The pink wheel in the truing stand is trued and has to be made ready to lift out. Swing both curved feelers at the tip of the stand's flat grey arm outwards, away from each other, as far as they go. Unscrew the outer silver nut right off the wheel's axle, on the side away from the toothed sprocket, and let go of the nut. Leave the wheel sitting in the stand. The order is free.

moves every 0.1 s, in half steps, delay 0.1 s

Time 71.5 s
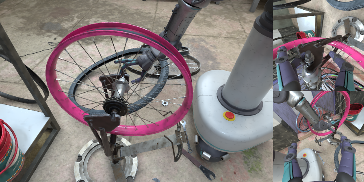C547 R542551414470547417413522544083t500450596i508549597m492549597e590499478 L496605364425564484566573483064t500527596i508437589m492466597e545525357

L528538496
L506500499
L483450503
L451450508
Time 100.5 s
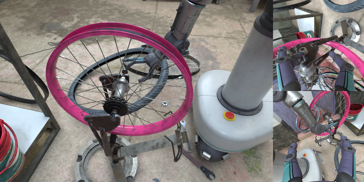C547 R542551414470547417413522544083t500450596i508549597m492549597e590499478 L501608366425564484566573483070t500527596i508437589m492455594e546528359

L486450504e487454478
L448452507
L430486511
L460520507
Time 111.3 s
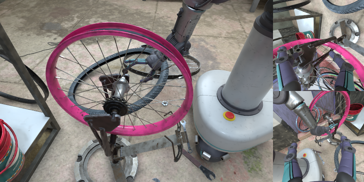C547 R542551414470547417413522544083t500450596i508549597m492549597e590499478 L501607368425564484566573482066t500527596i508437589m492462596e545528358

L448452507
L429482509
L447500508
hold
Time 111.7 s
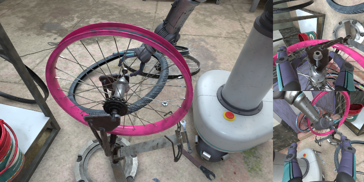C547 R542551414470547417413522544083t500450596i508549597m492549597e590499478 L489601370425565484566573482061t500527596i508437589m492473597e545527357

hold
hold
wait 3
L514518496
L529532495
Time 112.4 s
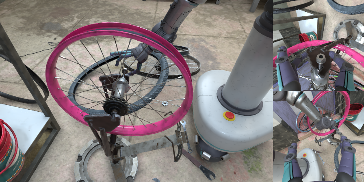C547 R542551414470547417413522544083t500450596i508549597m492549597e590499478 L490602369425565484566573482061t500527596i508437589m492473597e545528357

L545518494
L553498492
L544516493
L525536495
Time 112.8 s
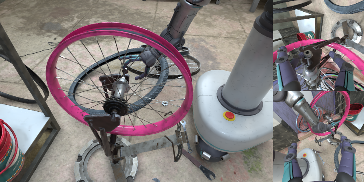C547 R542551414470547417413522544083t500450596i508549597m492549597e590499478 L499605368425564484566573482065t500527596i508437589m492466597e545527358

L504500500500500500500
L484452505
L451450508
L431486508
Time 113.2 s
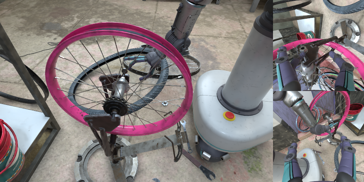C547 R542551414470547417413522544083t500450596i508549597m492549597e590499478 L498602368425564484566573482062t500527596i508437589m492471597e545523358

L459520505
L509532499
L543516494
L553498492
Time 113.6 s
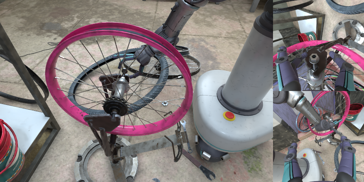C547 R542551414470547417413522544083t500450596i508549597m492549597e590499478 L494605369425564484566573482062t500527596i508437589m492471597e545528358

L545516494
L526538497
L504500500e498500497
L481448504e492454493
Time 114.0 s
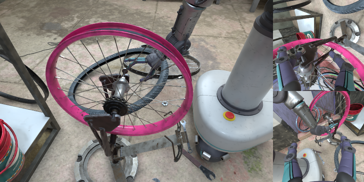C547 R542551414470547417413522544083t500450596i508549597m492549597e590499478 L501609368425564484566573482064t500527596i508437589m492467597e545528358

L451448508e492468491
L429482509e498516497
L447500508
hold
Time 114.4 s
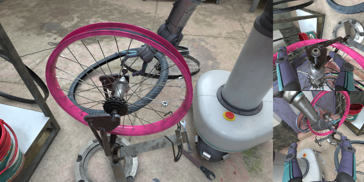C547 R542551414470547417413522544083t500450596i508549597m492549597e590499478 L490601369425564484566573482061t500527596i508437589m492473597e545527357

hold
hold
hold
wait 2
L501500497498504497500t500508500i500517508m500503500
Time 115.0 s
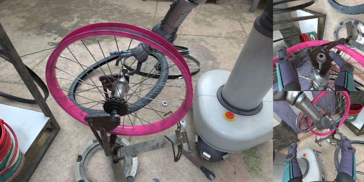C547 R542551414470547417413522544083t500450596i508549597m492549597e590499478 L489601370425564484566573482061t500527596i508437589m492473597e545527357

L501500497497508490500t500504500i500521508m500505500
L503498498495510487500t500499500i500522506m500505500
L505498497493514483500t500495500i500516502m500504500
L504498495494516482500i500512500
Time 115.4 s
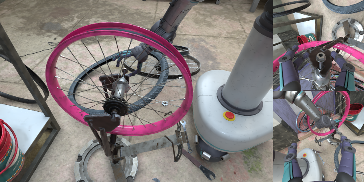C547 R542551414470547417413522544083t500450596i508549597m492549597e590499478 L490601369431571488571564473047t500528596i508462597m492478597e544524356

L502498496494514482500t500497500i500511500
L503498498493514483500t500496500i500511500
L503498498493516483500t500495500i500512500
L503498498495512487500t500498500i500505500m500504499
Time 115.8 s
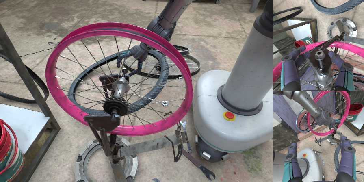C547 R542551414470547417413522544083t500450596i508549597m492549597e590499478 L491601369438578491575555463038t500525596i508473597m492478597e544522355

L502498499497508490500t500486496i500513498m500513497
Lt500498500i500501500m500499500
L500500500499502498500t500497500i500503500m500499501
Lt500505501i500499500m500494501
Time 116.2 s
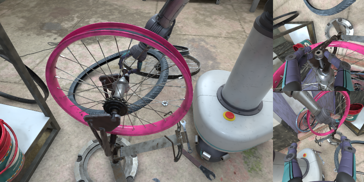C547 R542551414470547417413522544083t500450596i508549597m492549597e590499478 L491601368441581492576551459027t500519595i508479597m492482596e544521355

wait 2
Li500499500
Lm500499500
hold
Lt500499500i500501500m500502500
Lt500495500i500505500m500505500
Lt500492500i500508500m500509500
Lt500490500i500510500m500505500
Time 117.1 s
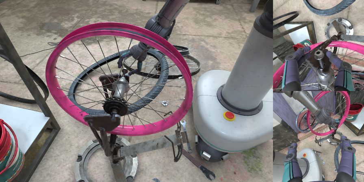C547 R542551414470547417413522544083t500450596i508549597m492549597e590499478 L491601369441581492576551459024t500518596i508482596m492483597e544521355

Lt500496500i500504500m500505500
Lt500496500i500504500m500504500
Lt500497499i500501500m500502500
Lt500493498i500504499m500504499
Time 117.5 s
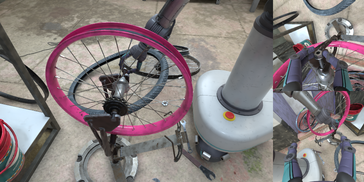C547 R542551414470547417413522544083t500450596i508549597m492549597e590499478 L491601369442581492576551459014t500514596i508488596m492488597e544521355

L500498500t500493497m500504498
Lt500496499i500501500m500502499
Lt500495499i500501500m500504499
Li500501500
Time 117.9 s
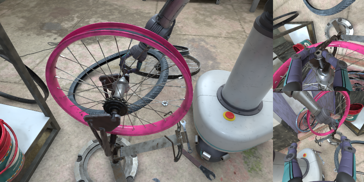C547 R542551414470547417413522544083t500450596i508549597m492549597e590499478 L491601369442581492576551459011t500513596i508491596m492489596e544521355

Lt500494498
Lt500493498i500502500
L502500499501500502500m500504499
L501500497501500513500
L502502496503500529500t500495498
L503504498506500545500t500496499i500499500m500504499
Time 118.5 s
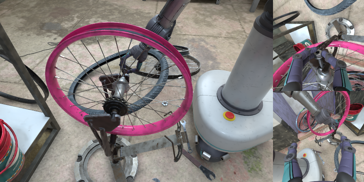C547 R542551414470547417413522544083t500450596i508549597m492549597e590499478 L491601368436577492572556459010t500511596i508492596m492489597e544522355

L502504499507502560500t500497499
L500504500511502570500
L501504502513502574500
L501504502511502570500
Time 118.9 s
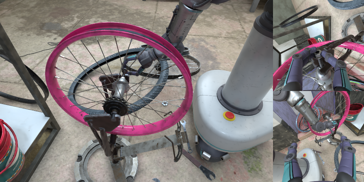C547 R542551414470547417413522544083t500450596i508549597m492549597e590499478 L491602368409542497540584463010t500511596i508491596m492489597e546535355

L502504499508502565500
L502502499506502550500
L503502501504502535500
L502500503503500517500
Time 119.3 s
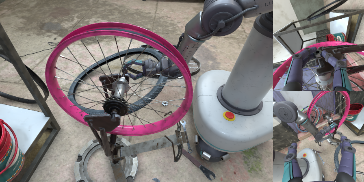C547 R542551414470547417413522544083t500450596i508549597m492549597e590499478 L492602368400501500501595468010t500512596i508491596m492489597e554552355

L500498504t500495499i500501500
L500498504498500485500t500495498
L499496503496500472500t500494498
L501496502497500479500
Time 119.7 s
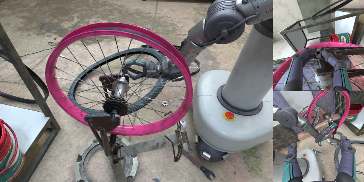C547 R542551414470547417413522544083t500450596i508549597m492549597e590499478 L492602369400504500504595468010t500512596i508492596m492489597e551548355

Lt500495498
Li500499500m500502499
Lt500496498
hold
Lt500495498m500503499
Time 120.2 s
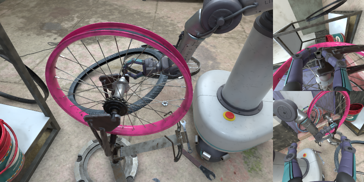C547 R542551414470547417413522544083t500450596i508549597m492549597e590499478 L492602369401510500510594467013t500514596i508491596m492488597e550546355

Lt500495499i500501500
Lt500498500m500501500
Lt500501500i500499500m500499500
hold
Lt500501500i500498500m500499500
Lt500501500i500498500m500498500
Lt500503500i500496500m500496500
Lt500505500i500494501m500495500
Lt500504500i500494501
Li500495501m500497500
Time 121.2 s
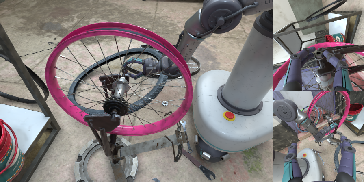C547 R542551414470547417413522544083t500450596i508549597m492549597e590499478 L492602369401510500510594467020t500517596i508487596m492485597e550546355

Li500497500
hold
Li500499500
hold
L500500500498500497500
L499498498496498481500
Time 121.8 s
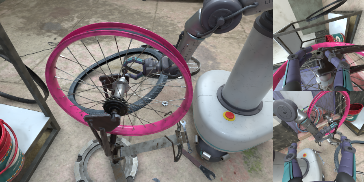C547 R542551414470547417413522544083t500450596i508549597m492549597e590499478 L492602369401510499510594467025t500519596i508483597m492482597e550546355

L498496497494498462500
L498494497493498444500
L498494497491498433500
L497494499490498432500
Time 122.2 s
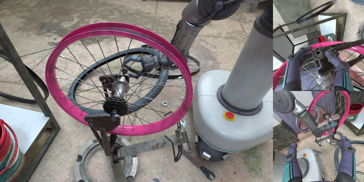C547 R542551414470547417413522544083t500450596i508549597m492549597e590499478 L491602368409541497539585463025t500519596i508483597m492482597e544530354

L497494499492498435500
L500496500494498446500
L498496501495500459500
L499498503498500473500
